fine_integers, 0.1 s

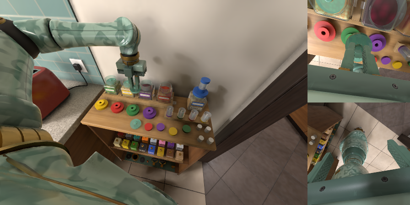R 299 -340 324, 0 -1 -100, -49 -87 1, 110. L 447 291 154, -1 0 -100, 28 -96 0, 17. Base. Head 27 48. Camera 147 36 463, 59 31 -74, 46 -89 0
29920,-33967,32350,30299,-7842,82,11000,44685,29115,15394,-31085,-4367,174,1670,0,0,0,4770,8385

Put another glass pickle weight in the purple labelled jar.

29907,-33968,32353,30308,-7845,70,11000,49211,28261,16304,-31086,-4370,47,1271,-4,8,1,4760,8383
